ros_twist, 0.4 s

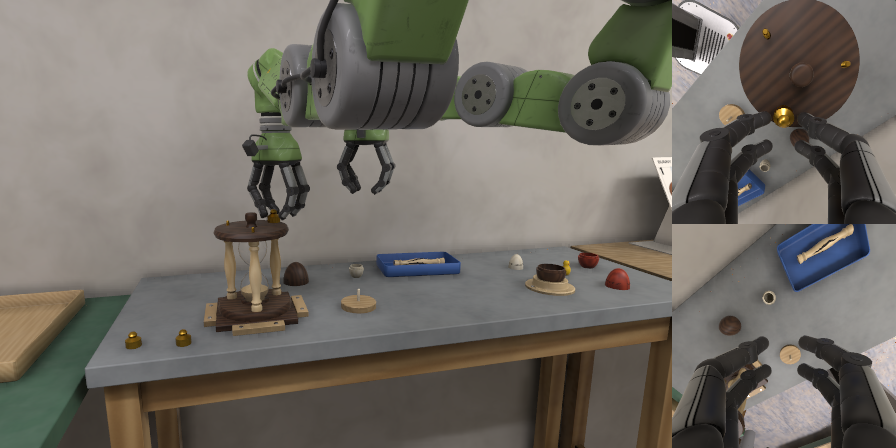R 593 -175 227, 0 1 -100, -82 -58 0, 32, tips 19 -24 146, 18 24 146, -18 24 146, -18 -23 146. L 621 24 193, 0 0 -100, 91 41 0, 28, tips 19 22 147, 18 -22 147, -18 -21 146, -18 21 147. Base. Camera -131 440 334, 79 -58 -20, -60 -80 -1

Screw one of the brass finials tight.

right_twist: {linear: {x: 0.000, y: 0.000, z: 0.000}, angular: {x: 0.00, y: 0.00, z: 0.00}}
right_gripper: {position: 0.032}
right_thumb: {thumb_x: 0.000, thumb_y: 0.000, thumb_z: 0.000}
right_index: {index_x: 0.000, index_y: 0.000, index_z: 0.000}
right_middle: {middle_x: 0.000, middle_y: 0.000, middle_z: 0.000}
right_ring: {ring_x: 0.000, ring_y: 0.000, ring_z: 0.000}
left_twist: {linear: {x: 0.021, y: 0.025, z: -0.011}, angular: {x: 0.01, y: 0.02, z: 1.78}}
left_gripper: {position: 0.006}
left_thumb: {thumb_x: 0.000, thumb_y: -0.015, thumb_z: 0.000}
left_index: {index_x: 0.000, index_y: 0.014, index_z: 0.000}
left_middle: {middle_x: 0.000, middle_y: 0.008, middle_z: 0.003}
left_ring: {ring_x: 0.000, ring_y: -0.015, ring_z: 0.002}
cmd_vel: {linear: {x: 0.000, y: 0.000}, angular: {z: 0.000}}
